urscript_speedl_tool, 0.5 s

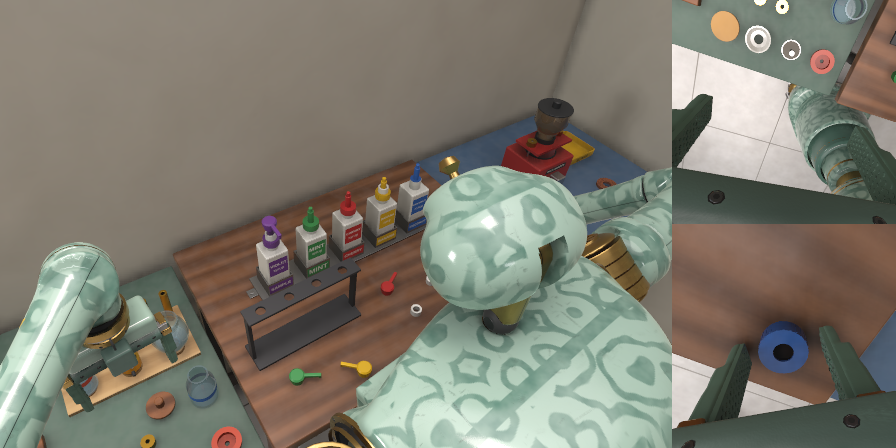R 472 974 794, 0 100 0, 34 0 94, 57. L -273 664 362, 0 100 0, 79 0 61, 110. Base. Camera 993, 1 71 71, 100 -2 0

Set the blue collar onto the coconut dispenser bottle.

speedl(in_tool([-0.001, 0.001, 0.006, 0.00, 0.00, 0.00]), a=5) # right
rq_move(184) # right
speedl(in_tool([0.000, 0.000, 0.000, 0.00, 0.00, 0.00]), a=5) # left
rq_move(0) # left
set_base([0.000, 0.000, 0.000])
